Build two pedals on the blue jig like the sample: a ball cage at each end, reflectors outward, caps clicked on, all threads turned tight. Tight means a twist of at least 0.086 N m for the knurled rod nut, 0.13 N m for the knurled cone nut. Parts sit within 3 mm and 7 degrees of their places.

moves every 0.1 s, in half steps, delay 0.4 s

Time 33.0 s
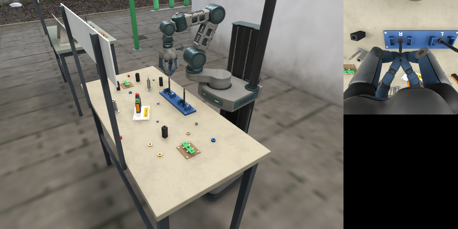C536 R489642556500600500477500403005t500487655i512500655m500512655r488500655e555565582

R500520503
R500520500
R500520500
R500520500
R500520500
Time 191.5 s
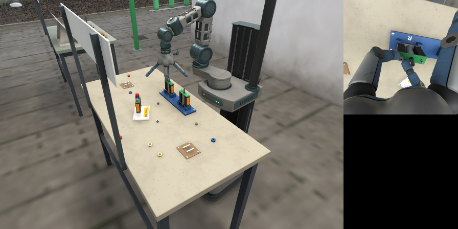C536 R485653562500600500494500400012t500484657i624500638m500516657r376500638e544559594

R499500499500604500500i493500506m500489494
R500500500500604500500t500507497i493500506r507500505
R500500500500604500500i493500505r507500505
R500500500500604500500i493500505r507500505
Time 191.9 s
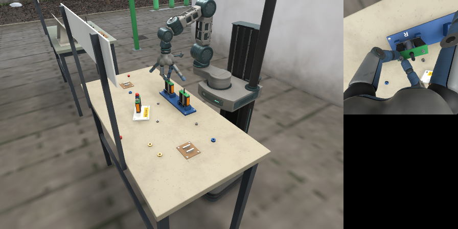C536 R485652562500600500439500421010t500485657i623500639m500514657r377500639e543559594

R500500500500604500500i493500505r507500505
R500500500500596500500i493500505r507500505e497500503
R500500500500560500500i493500505r507500504
R500500500500522500500i494500504r507500504
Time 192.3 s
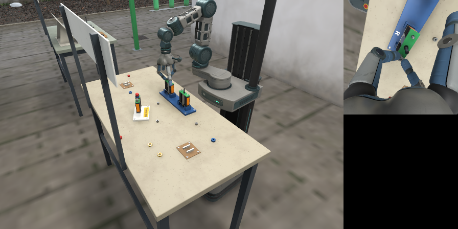C536 R485652562500600500401500486008t500486656i615500646m500513657r386500646e544559593

Rt500503498i498500501m500495497r506500503
Rt500503499i504500497m500496498r502500501
Rt500502499i504500497m500497499r499500500
Rt500501500i501500500m500499500
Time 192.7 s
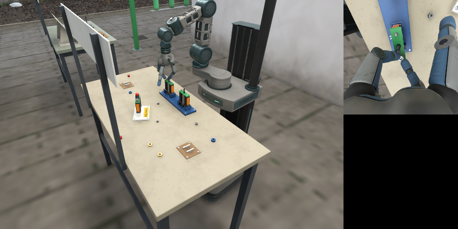C536 R485652562500600500409500541007t500486656i607500652m500513656r394500651e544559593

Rt500499500i497500502m500501500
Rt500497500m500503500
Rt500496500m500504500
Rm500503500
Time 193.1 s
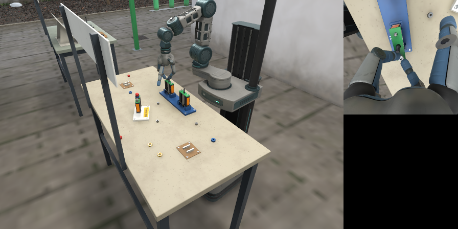C536 R485652562500600501409500541008t500486657i608500650m500513656r396500653e544559593

hold
Rt500498500i508500495m500502500r492500495
Ri512500491m500503501r489500492
R500498500t500493501i515500489m500508501r488500492
